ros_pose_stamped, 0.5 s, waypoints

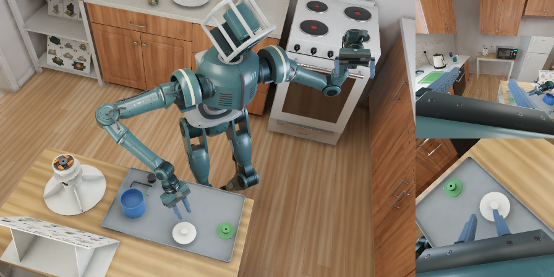R 401 -372 100, 50 16 -85, 30 -95 -1, 36. L 376 329 578, 78 -62 -7, -62 -76 -17, 110. Base. Camera 1063 -642 1394, -58 31 -76, 43 90 4
right_pose: {position: {x: 0.4008, y: -0.3715, z: 0.1003}, orientation: {x: -0.950, y: -0.147, z: -0.271, w: 0.045}}
right_gripper: {position: 0.0361}
left_pose: {position: {x: 0.3757, y: 0.3287, z: 0.5779}, orientation: {x: 0.668, y: -0.299, z: 0.660, w: 0.169}}
left_gripper: {position: 0.1100}
base: {forward: 0.0000, left: 0.0000, turn_left: 0.000}

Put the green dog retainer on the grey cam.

right_pose: {position: {x: 0.4733, y: -0.2430, z: 0.0615}, orientation: {x: -0.905, y: -0.265, z: -0.320, w: 0.095}}
left_pose: {position: {x: 0.3759, y: 0.3285, z: 0.5782}, orientation: {x: 0.667, y: -0.299, z: 0.661, w: 0.169}}
base: {forward: 0.0000, left: -0.0001, turn_left: 0.000}
